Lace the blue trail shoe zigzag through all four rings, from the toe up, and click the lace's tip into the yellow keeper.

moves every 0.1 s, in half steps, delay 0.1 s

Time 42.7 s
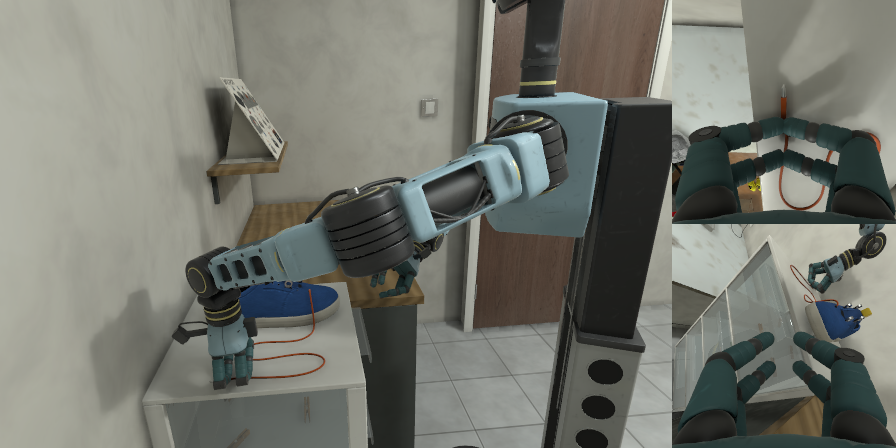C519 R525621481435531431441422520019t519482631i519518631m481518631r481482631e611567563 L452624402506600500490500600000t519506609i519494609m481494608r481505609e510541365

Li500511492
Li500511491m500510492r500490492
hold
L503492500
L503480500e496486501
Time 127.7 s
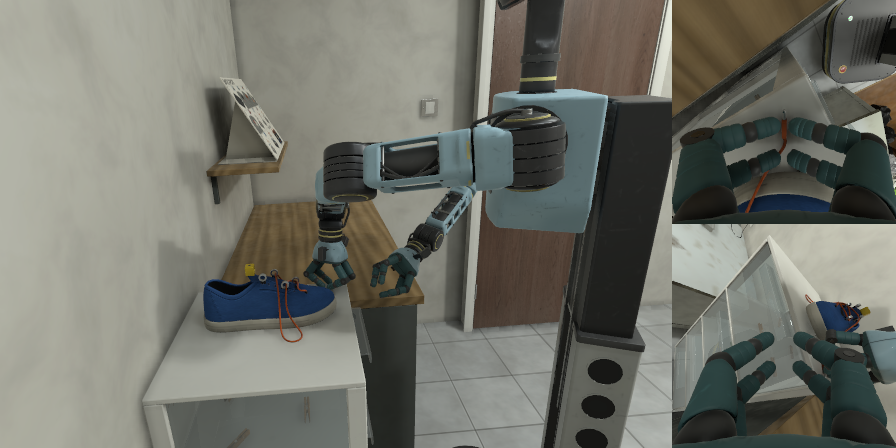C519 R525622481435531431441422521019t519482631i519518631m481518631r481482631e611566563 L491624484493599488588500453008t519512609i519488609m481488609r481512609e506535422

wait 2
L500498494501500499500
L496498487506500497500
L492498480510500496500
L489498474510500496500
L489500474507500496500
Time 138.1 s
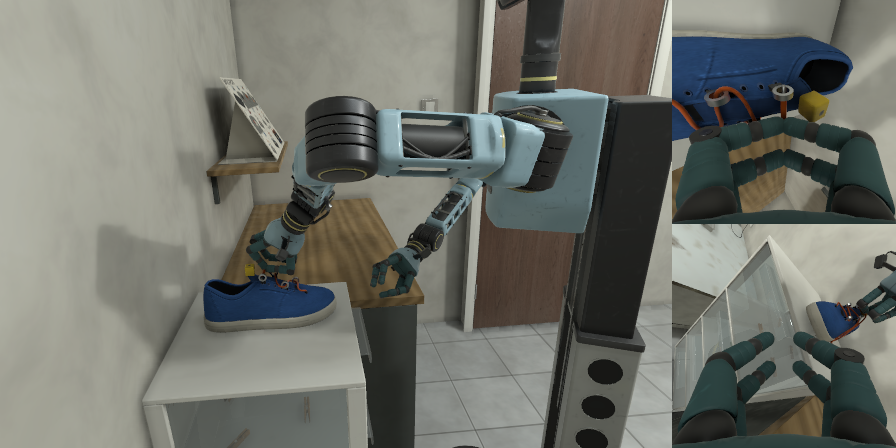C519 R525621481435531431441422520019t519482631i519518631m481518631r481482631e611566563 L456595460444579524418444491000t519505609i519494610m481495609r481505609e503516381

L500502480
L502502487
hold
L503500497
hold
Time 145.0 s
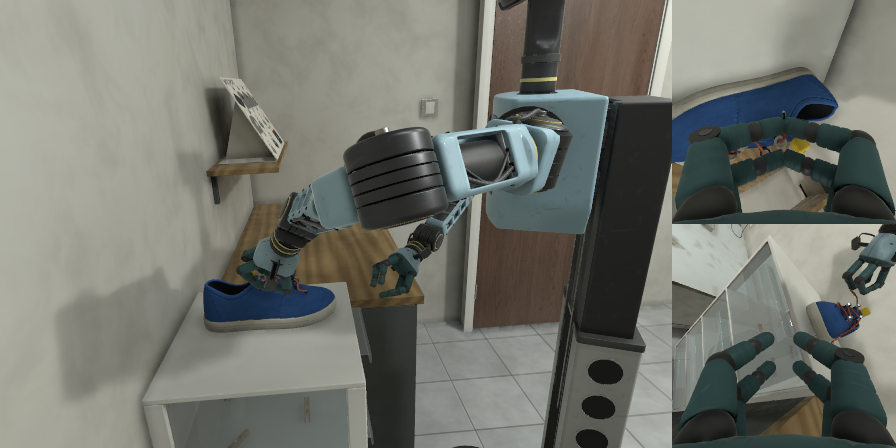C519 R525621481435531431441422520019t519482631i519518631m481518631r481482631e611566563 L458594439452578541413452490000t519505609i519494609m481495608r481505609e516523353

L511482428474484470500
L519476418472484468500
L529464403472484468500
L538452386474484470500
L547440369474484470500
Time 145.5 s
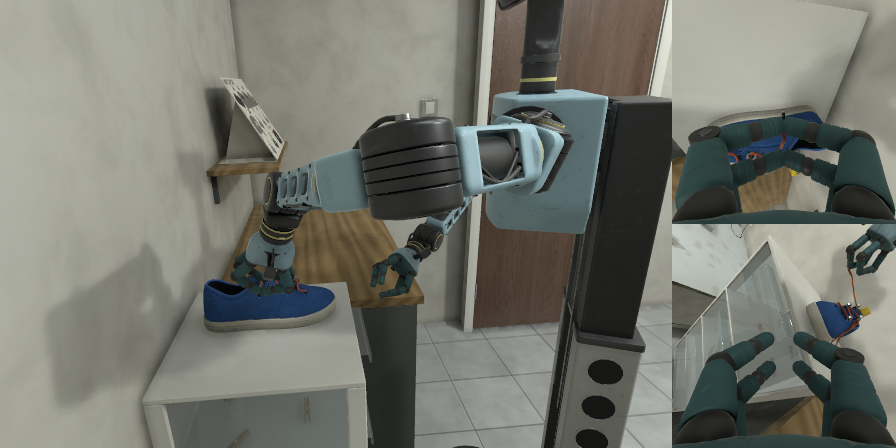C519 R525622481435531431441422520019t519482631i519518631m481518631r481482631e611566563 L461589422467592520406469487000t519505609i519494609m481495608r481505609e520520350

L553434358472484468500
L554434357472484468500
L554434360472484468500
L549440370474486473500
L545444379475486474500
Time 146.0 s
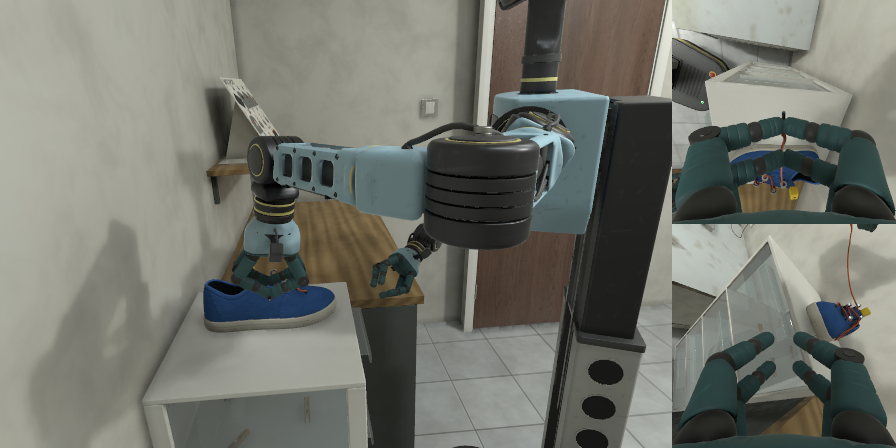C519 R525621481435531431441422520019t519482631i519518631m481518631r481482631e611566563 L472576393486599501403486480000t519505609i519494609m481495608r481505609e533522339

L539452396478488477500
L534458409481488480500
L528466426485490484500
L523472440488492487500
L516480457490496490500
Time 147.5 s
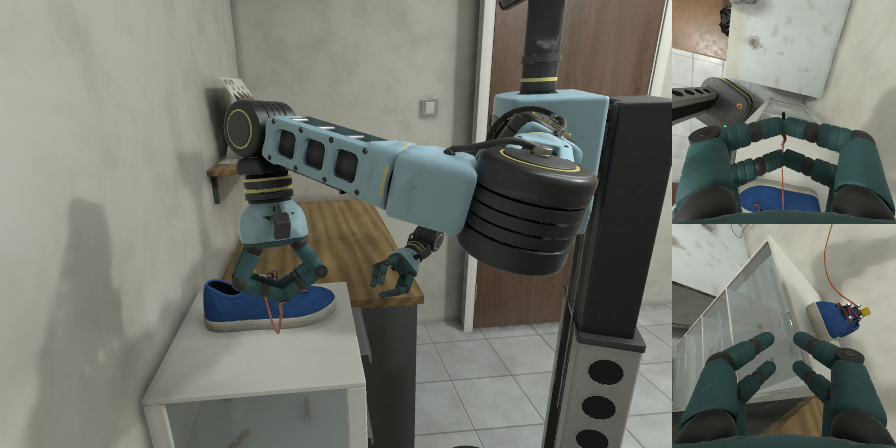C519 R525621481435531431441422520019t519482631i519518631m481518631r481482631e611566563 L481565367504599484404500472000t519505609i519494609m481495608r481505609e541526334

hold
hold
hold
hold
hold
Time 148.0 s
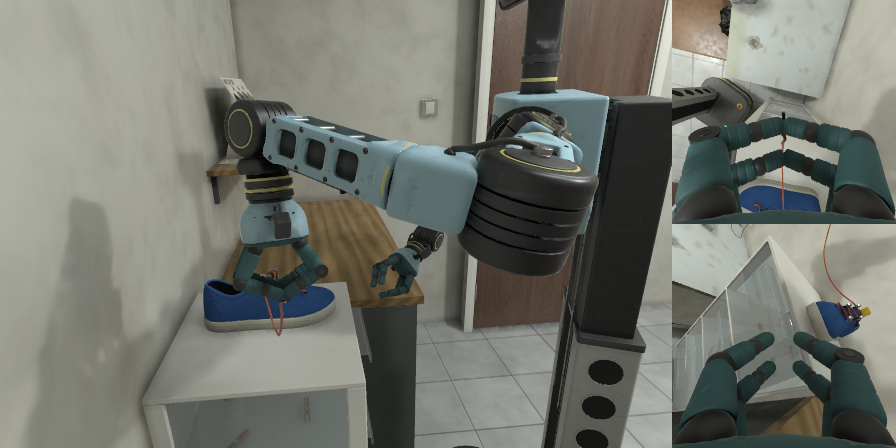C519 R525621481435531431441422520019t519482631i519518631m481518631r481482631e611566563 L481565367504599484404500472000t519505609i519494609m481495608r481505609e541526334

hold
hold
R499492499504498510500 L504500510504506496500
R494486497510494519500 L504500521510514493500
R486474494518490536500 L503502535517528489500
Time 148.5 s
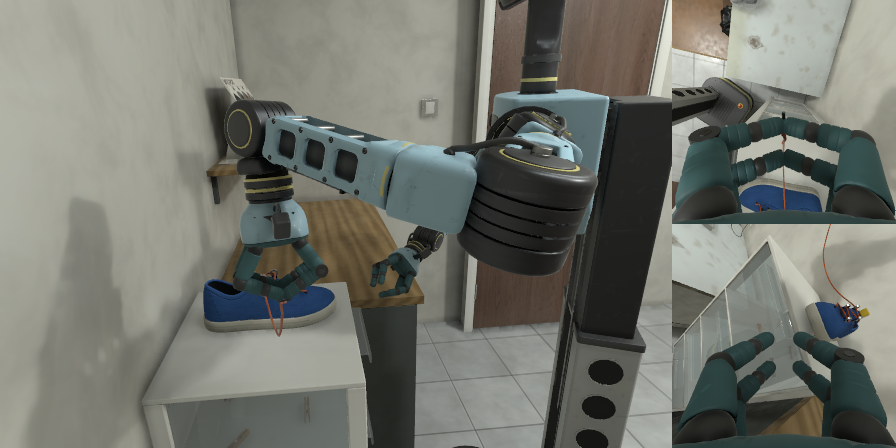C519 R525621481435530431443420519019t519482631i519518631m481518631r481482631e611566563 L481565368505599485404501473000t519505609i519494609m481495608r481505609e541526334

R480464491524486549500 L503502550524540485500
R475456488530484560500 L506504561532550478500
R472450488533482566500 L506504569537556475500
R472450488532482569500 L504504574540558475500e464474523
R472448488534482570500 L504504576542558477500e461472526
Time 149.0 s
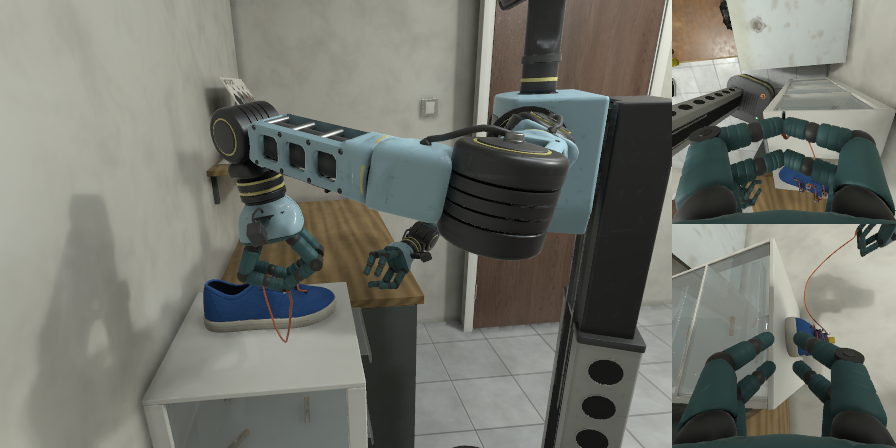C519 R520613479433519428476403497019t519482631i519518631m481518631r481482631e611568561 L482566380517599501402517507000t519505609i519494609m481495608r481505609e536523337

R472448488534484570500 L505502575547556480500e466474525
R473450487535484571500 L507502577551554481500
R473448487535486571500 L508502575556552483500
R475450485537486570500 L508502575557550484500
R476450487537488570500 L508504575561548486500
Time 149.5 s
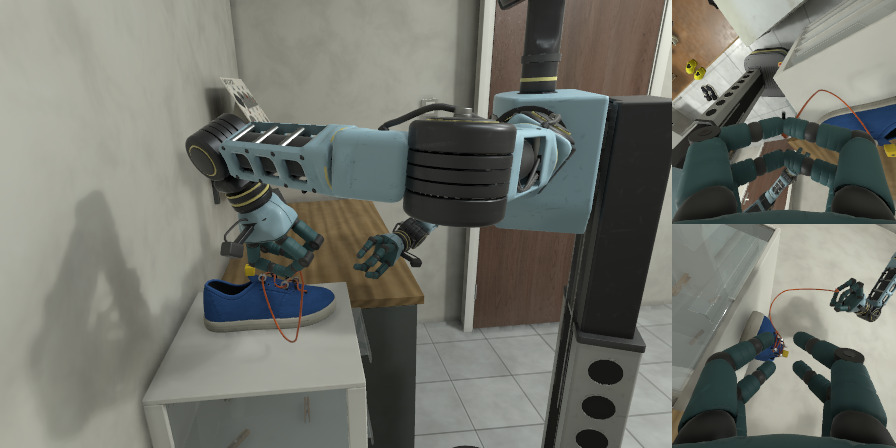C519 R513602476436504423528408472019t519482631i519518631m481518631r481482631e607571559 L483567396536590524417520551000t519505609i519494609m481495608r481505609e529518342

R476450487535488569500 L508502578563546487500
R476448487534488570500 L508502578564542489500
R476450487535488571500 L508502575567536492500
R476450487535490571500 L508502572571530493500
R476450487537492570500 L508500572574526493500
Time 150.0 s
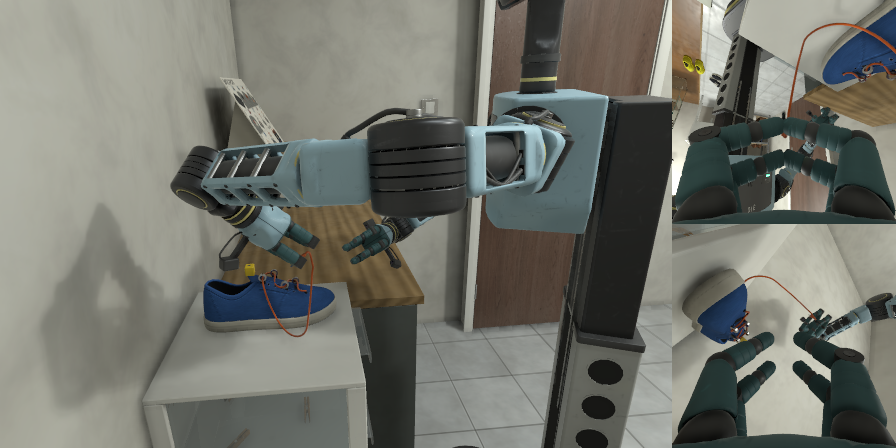C519 R508591473444494417570443457019t519482631i519518631m481518631r481482631e602572557 L484567412555570546439497579000t519505609i519494609m481495608r481505609e521519348

R479450487537492570500 L508500572575524495500
R479450487537492570500 L508500572575520495500
R479452487535492571500 L507500571576514496500e469534538
R478452488535492571500 L507502571578508497500
R479452487535492571500 L506502569578500497500
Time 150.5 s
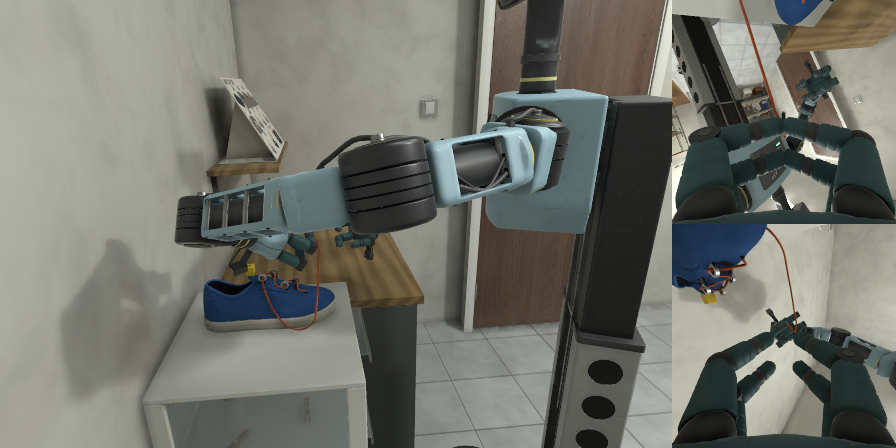C519 R503581469454490412589498454019t519482631i519518631m481518631r481482631e595572555 L486567428566537565450456575000t519505609i519494609m481495608r481505609e515525355

R479452487537494570500 L506502567576494499500
R479452487535494571500 L504502562574490499500
R479452487535494571500 L503500555568488499500
R478454485534494570500 L505500548559488498500
R476456481534494567500 L503500541548490498500
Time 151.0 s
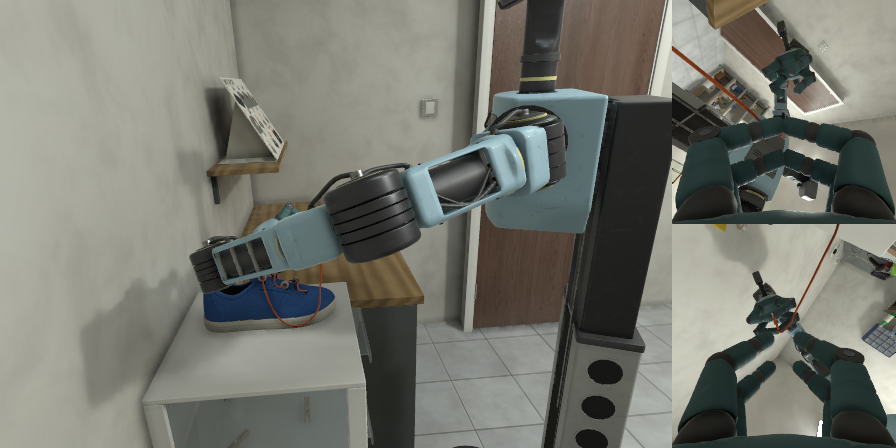C519 R498571466463492407577553465019t519482631i519518631m481518631r481482631e587571552 L486566441564498577448425541000t519505609i519494609m481495608r481505609e511535362

R477460470530496557500 L504502530535492499500
R477468461523498544500 L502500520524494499500
R480480453515498527500
R483488450 L504498504
R487494457
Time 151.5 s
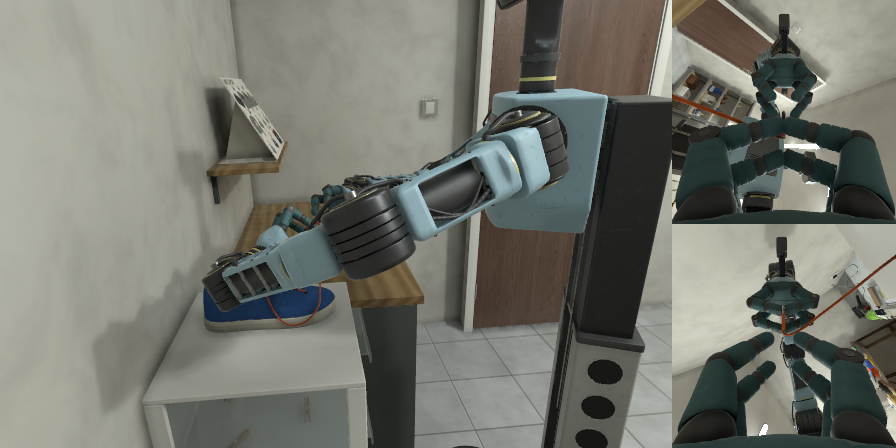C519 R493565459468497405554581479019t519482631i519518631m481518631r481482631e578569549 L486566446560481578446419522000t519505609i519494609m481495608r481505609e510542366

R492496469
L504498502500500500500
hold
R503500500
hold
hold
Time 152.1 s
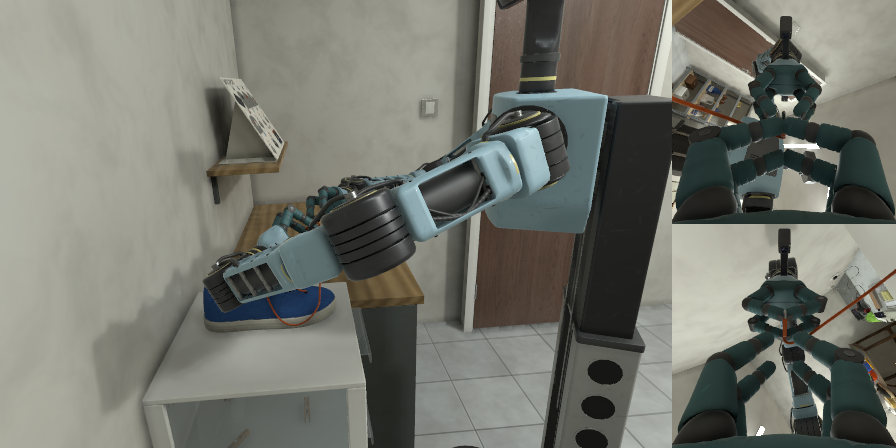C519 R491564454468497405554582480019t519482631i519518631m481518631r481482631e574568546 L486566447560481578446419521000t519505609i519494609m481495608r481505609e510542366

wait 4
R504498504
hold
hold
hold
R503498500
hold
hold
R504496493500504500500
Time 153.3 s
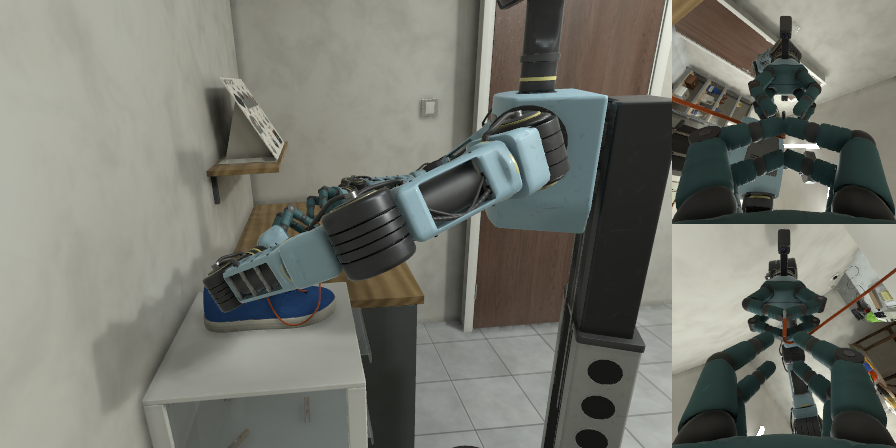C519 R491564454468497405554582480019t519482631i519518631m481518631r481482631e575568546 L486566447560481578446419521000t519505609i519494609m481495608r481505609e510542366

R505496485501506499500
R503494477501508499500
R502496473503508497500
R501496475
R498496477
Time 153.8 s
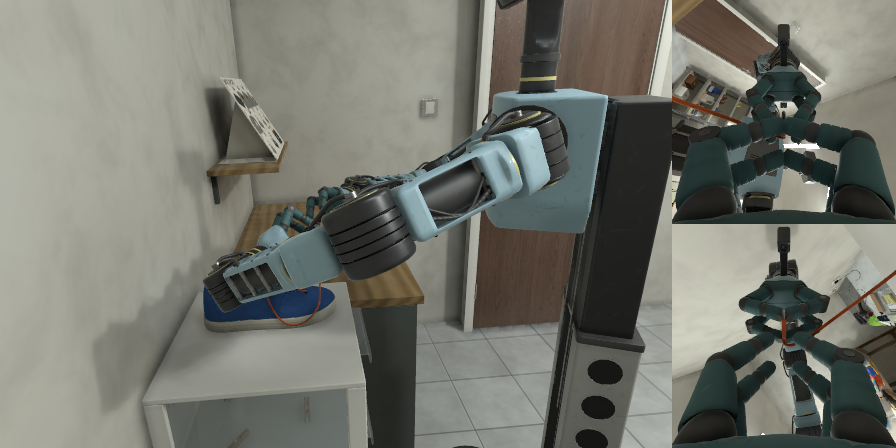C519 R491564450464499407554581478019t519482631i519518631m481518631r481482631e574568546 L486566447560481578446419521000t519505609i519494609m481495608r481505609e510542366

R496498482
R497498486
hold
R502498496
hold
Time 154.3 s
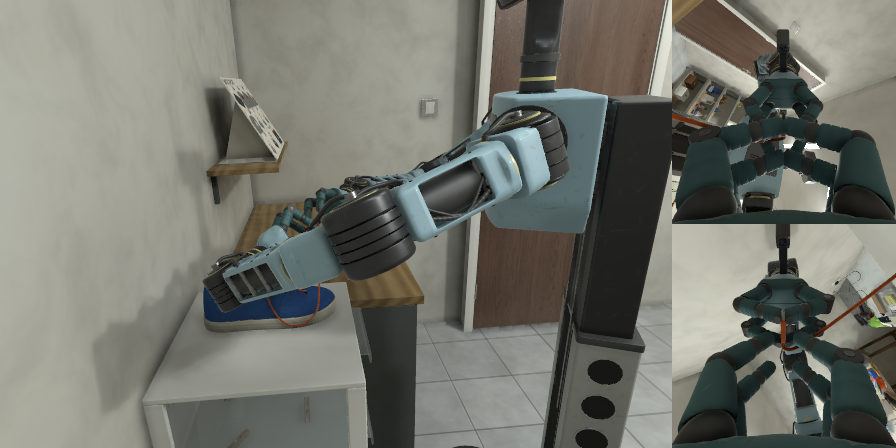C519 R490564447464499407554581478019t519482631i519518631m481518631r481482631e572567544 L486566447560481578446419521000t519505609i519494609m481495608r481505609e510542366

hold
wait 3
R503500503t500505500i500495500m500495500r500505500
R504500504
Rt500505500i500495500m500495500r500505500
Rt500505500i500495500m500495500r500505500
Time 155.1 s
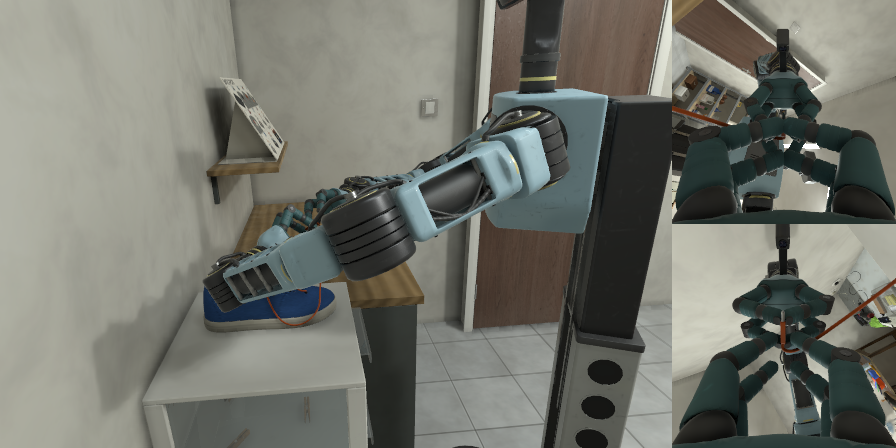C519 R490564447463499407554581478011t519487631i519514631m481514631r481486631e571567544 L486566447560481578446419521000t519505609i519494609m481495608r481505609e510542366

Rt500505500i500495500m500495500r500505500
Rt500505500i500495500m500495500r500505500
Rt500501500i500495500m500495500r500505500
Ri500499500m500495500r500505500
Rt500500499m500495500r500505500
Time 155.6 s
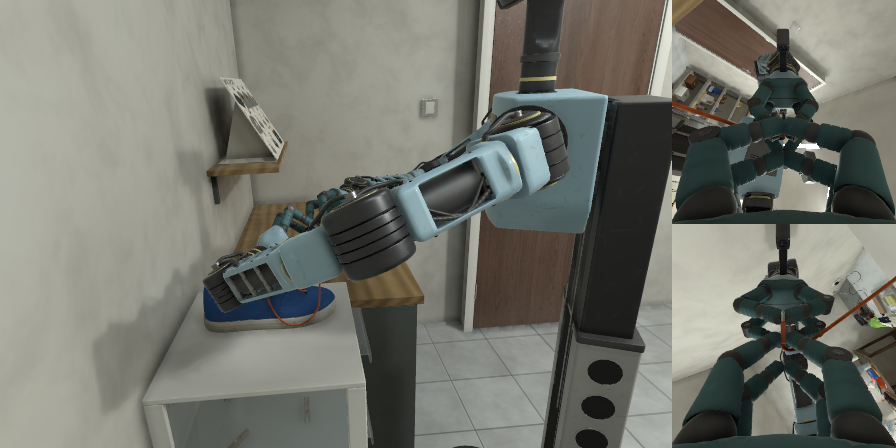C519 R490564447463499407554581478003t519490632i519509632m481507631r481493631e572567544 L486566447560481578446419521000t519505609i519494609m481495608r481505609e510542366

Rt500503499i500497499m500498499r500502499
Rt500514494i500480490m500482490r500518490
Rt500524486i500466477m500467476r500533476
Rt500530480i500458465m500460465r500540465
hold
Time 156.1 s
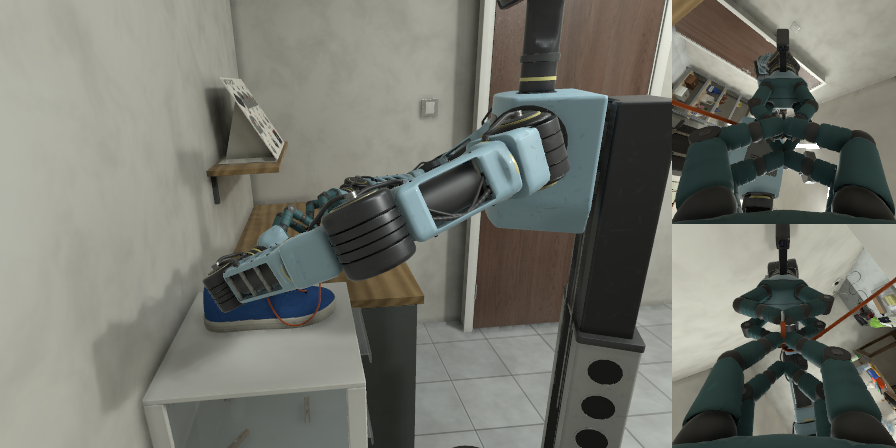C519 R490564447463499407554581478000t519493631i519507631m481505631r481495631e572567544 L486566447560481578446419521000t519505609i519494609m481495608r481505609e510542366

hold
Lt500495496i500509493m500508494r500492494
Lt500498498i500504497m500503498r500497498
Lt500505500i500495500m500495500r500505500
Lt500510500i500491500m500490500r500510500
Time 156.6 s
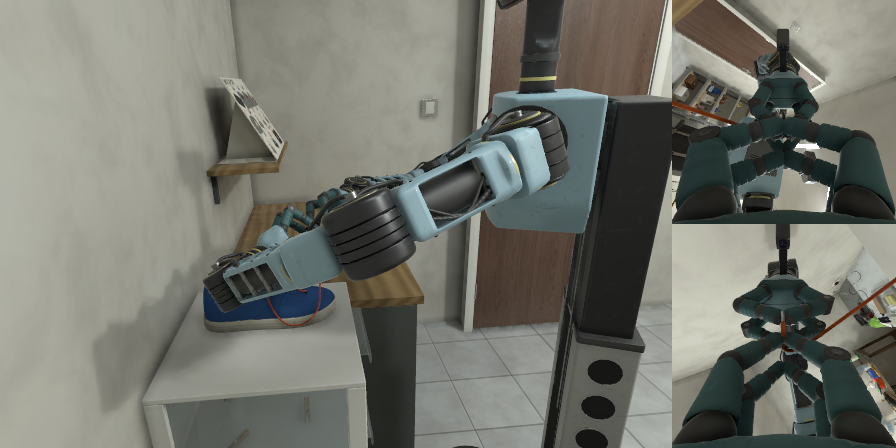C519 R490564447463499407554581478000t519493630i519507631m481505631r481495631e572567544 L486566447560481578446419521000t519506609i519493609m481494609r481506609e510542366

Lm500491500
hold
hold
hold
L503500500
R503498509499502499500 L497502491
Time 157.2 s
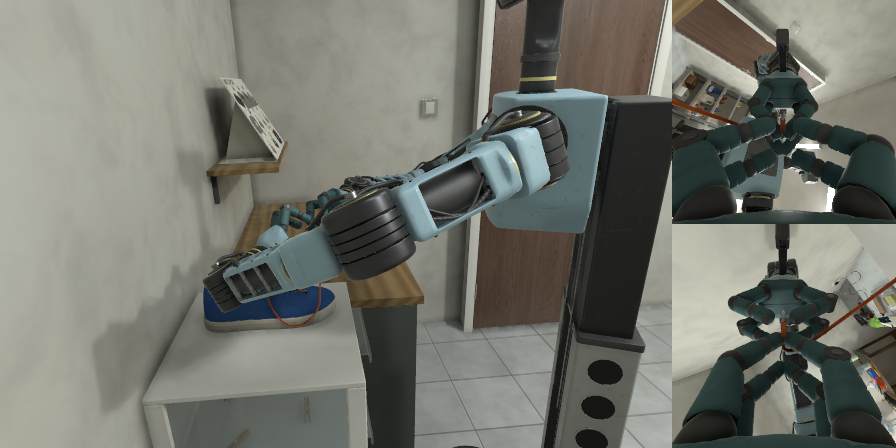C519 R490564447463499407554581478000t519493630i519507631m481505631r481495631e572567544 L486566447560481578446419521014t519515609i519485609m481485609r481515609e510542366

R498498516496502496500 L489504480
R481498518490506487500 L477506467497496503500e496496504
R460500516485510476500 L467508460493490504500
R435502513477516464500 L453514451486478508500
R413502511471520453500 L439520445477466514500
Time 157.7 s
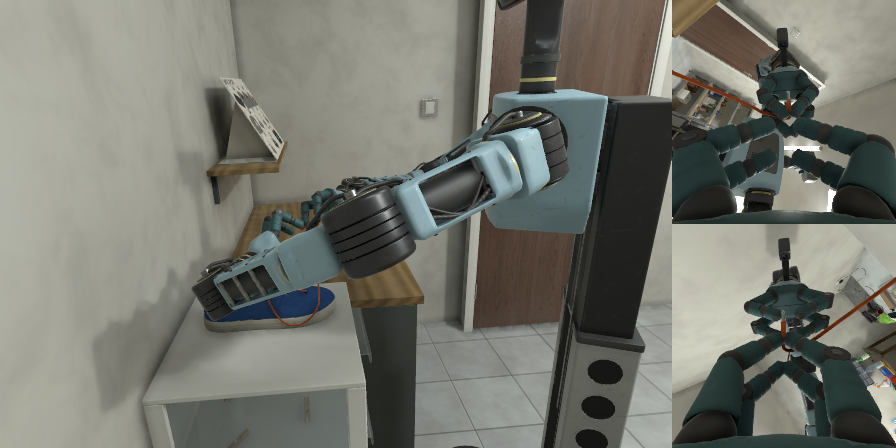C519 R486564449460498408560574471000t519493630i519507631m481505631r481495631e571568544 L481568441558483580446418521014t519515609i519485609m481485609r481516609e510541366

R401502512466524447500 L431526442468454519500
R395502512464526443500 L426526443464446523500
R396504513464526443500 L432524452463444525500
R404504512466524447500 L440522463464446523500
R418506512468522453500 L451516475467450521500
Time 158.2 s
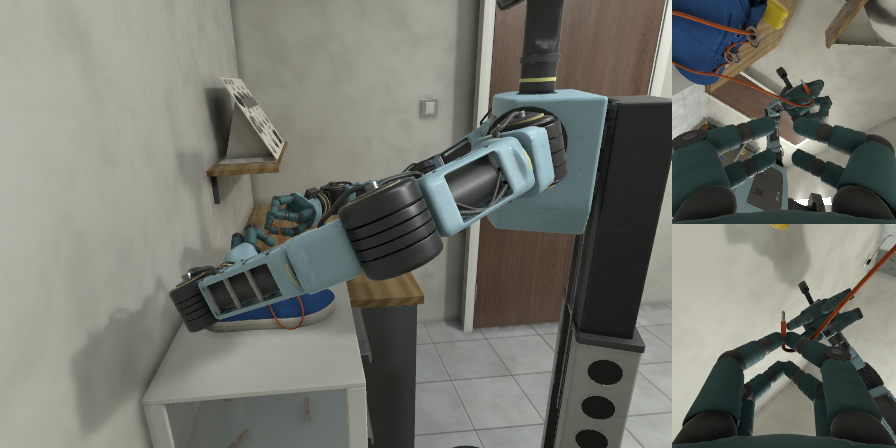C519 R464565452444495417576538447000t519493630i519507631m481505631r481495631e563566535 L466574430528510596451416523014t519515609i519485609m481485609r481516609e516536355

R430508511474520458500 L464514482471458516500
R449520507480518464500 L475508488479468512500
R467534506482514470500 L485506493484478510500
R484542504486512477500 L492502497
R496542501490508484500 L497500500
